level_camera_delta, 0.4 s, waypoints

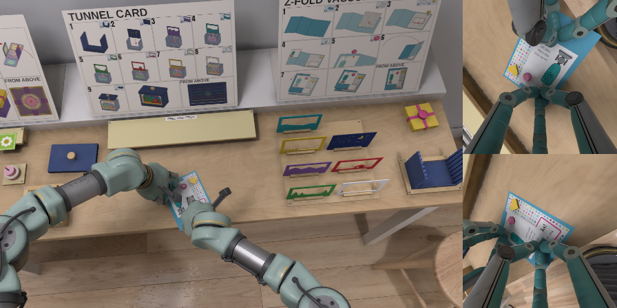R -101 1063 280, -25 88 40, 30 47 -83, 2, tips 0 -10 147, 7 5 145, -7 5 146. L -169 1060 349, 28 95 14, -4 15 -99, 3, tips 0 10 146, 8 -5 146, -8 -5 147. Base. Camera 1081, 0 92 39, 100 0 0

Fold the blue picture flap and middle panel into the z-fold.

R502516497498500499540t500500500i525525509m486521507 L500502503500500500501t500500500i500500500m500500500 B500500500
